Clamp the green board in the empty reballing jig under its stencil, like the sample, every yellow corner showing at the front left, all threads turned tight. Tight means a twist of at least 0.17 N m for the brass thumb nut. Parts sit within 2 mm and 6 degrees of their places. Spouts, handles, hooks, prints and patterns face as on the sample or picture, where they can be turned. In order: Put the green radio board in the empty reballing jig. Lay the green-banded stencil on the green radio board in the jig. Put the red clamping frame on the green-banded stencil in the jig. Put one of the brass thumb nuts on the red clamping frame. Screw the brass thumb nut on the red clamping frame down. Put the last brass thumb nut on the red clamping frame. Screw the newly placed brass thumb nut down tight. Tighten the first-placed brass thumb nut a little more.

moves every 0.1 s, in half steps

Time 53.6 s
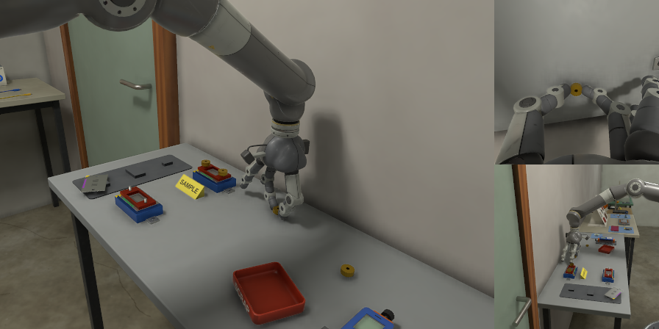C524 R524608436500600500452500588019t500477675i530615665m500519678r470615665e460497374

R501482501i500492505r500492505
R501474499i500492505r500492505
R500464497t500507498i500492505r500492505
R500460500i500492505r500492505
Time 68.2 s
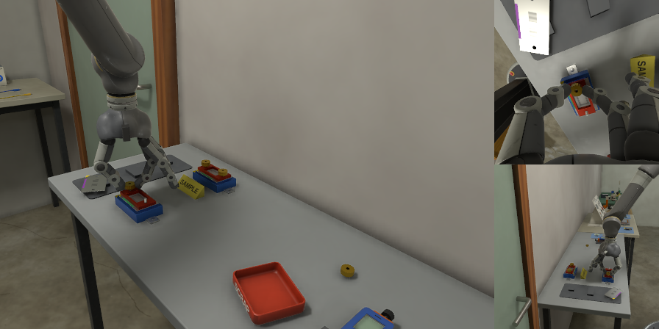C524 R438599441499600500597501526018t500478676i530595676m500519678r470597676e406452390

R501498499499604499500
R500498500499606499500
R500498500501606499500
R500498500501604499500
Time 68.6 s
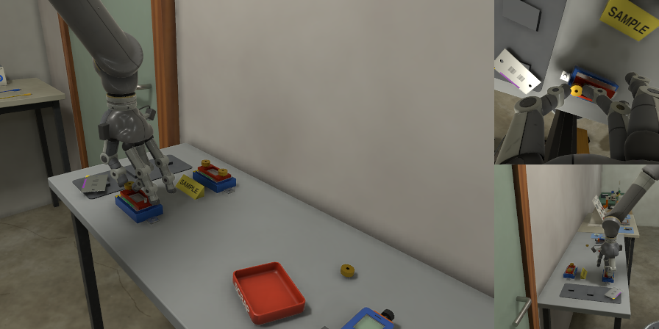C524 R438599441500600500585500447018t500478676i530595676m500519678r470597676e397454394

R500498500500604500500
R500498500500606500500
R500498500499606499500
R500498500499604499500
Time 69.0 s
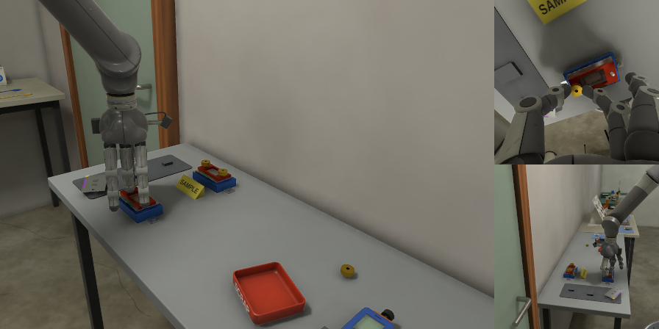C524 R437599441500600500519500402018t500478675i530595676m500519678r470597676e387457398

R500498500500604500500
R501498499501604499500
R500498500501602499500
R500498500500588500500
